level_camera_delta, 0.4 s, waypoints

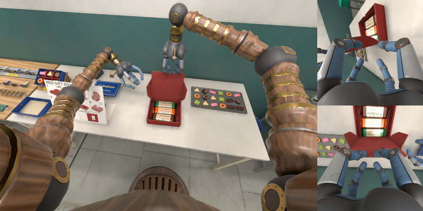R 84 482 603, 0 100 -4, -63 3 78, 37, tips 0 -28 179, 28 0 179, 0 29 179, -28 0 179. L -158 626 639, 70 55 -45, -71 54 -44, 70, tips 0 45 179, 45 0 179, 0 -44 179, -45 0 179. Base. Head 5 55. Camera 1682, 0 82 57, 100 0 0

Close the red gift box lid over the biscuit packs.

R501525498500500500473t500512500i486500500m500488500r513500500 L500500500500500500501t500500500i500500500m500500500r500500500 B500500500 E500500
